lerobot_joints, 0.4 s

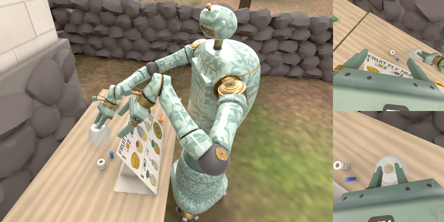R joints 72 7 -75 60 62 -63 -133, 662 16 897, 54 28 -80, 46 -89 0, 34. L joints 75 63 -48 130 96 -114 -83, 499 289 1139, 68 3 -74, 5 -100 1, 110. Torso joints 337. Base. Camera 424 849 1631, -13 -78 -62, -99 12 5
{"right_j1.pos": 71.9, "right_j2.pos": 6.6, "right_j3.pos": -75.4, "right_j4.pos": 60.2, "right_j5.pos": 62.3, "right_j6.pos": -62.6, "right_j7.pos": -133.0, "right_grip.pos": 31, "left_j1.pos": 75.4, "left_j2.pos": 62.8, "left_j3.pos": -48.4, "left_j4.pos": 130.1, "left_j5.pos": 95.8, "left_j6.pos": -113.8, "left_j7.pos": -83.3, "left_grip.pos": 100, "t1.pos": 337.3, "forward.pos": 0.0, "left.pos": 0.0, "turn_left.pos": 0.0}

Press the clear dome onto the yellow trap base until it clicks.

{"right_j1.pos": 71.9, "right_j2.pos": 15.6, "right_j3.pos": -74.6, "right_j4.pos": 76.1, "right_j5.pos": 64.4, "right_j6.pos": -69.1, "right_j7.pos": -127.5, "right_grip.pos": 27, "left_j1.pos": 75.4, "left_j2.pos": 62.8, "left_j3.pos": -48.4, "left_j4.pos": 130.1, "left_j5.pos": 95.9, "left_j6.pos": -113.9, "left_j7.pos": -83.2, "left_grip.pos": 100, "t1.pos": 337.3, "forward.pos": 0.0, "left.pos": 0.0, "turn_left.pos": 0.0}
